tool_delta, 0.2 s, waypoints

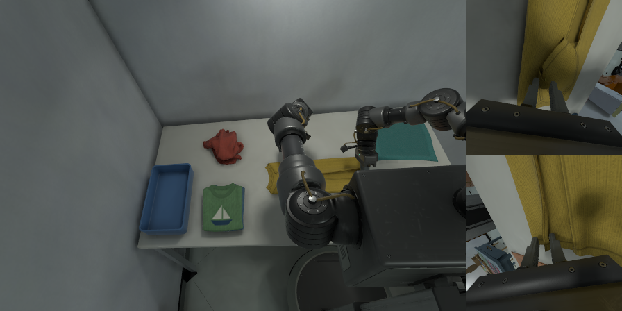R 423 1044 530, 0 82 -58, 2 58 82, 22. L 114 1038 613, -1 85 -52, -1 -52 -85, 22. Base. Camera 1074, -12 83 55, 99 14 0

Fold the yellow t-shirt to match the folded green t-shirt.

R500503498492500499500 L501497499507500500500 B500500500
